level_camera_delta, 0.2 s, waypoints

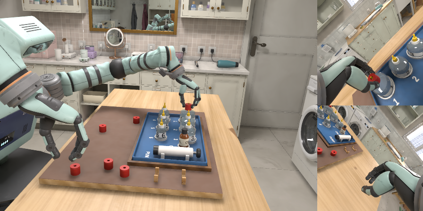R -156 238 412, 0 100 0, 100 0 7, 17, tips 12 25 104, 18 54 105, 3 54 105. L 127 325 946, 0 99 -10, -98 2 17, 18, tips 12 -22 104, 18 -52 106, 4 -53 105. Base. Camera 425, 1 33 94, 100 -4 0

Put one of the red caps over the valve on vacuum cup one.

R501500500t500500500i500500500m500500500 L500500500500500500506t501504500i500497500m500497500 B500500500
